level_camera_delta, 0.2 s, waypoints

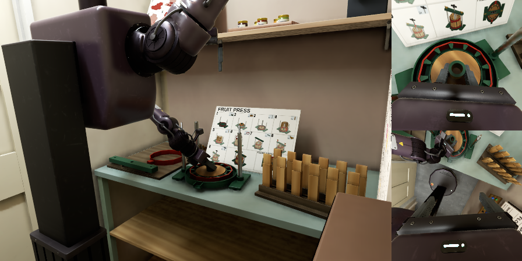R 18 15 912, 0 100 0, 99 0 -14, 110. L 43 434 1129, 60 70 39, 55 0 -84, 35. Base. Camera 495, -1 23 97, 100 5 0

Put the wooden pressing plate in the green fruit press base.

R500500500500500500500 L501506500499500501465 B500500500
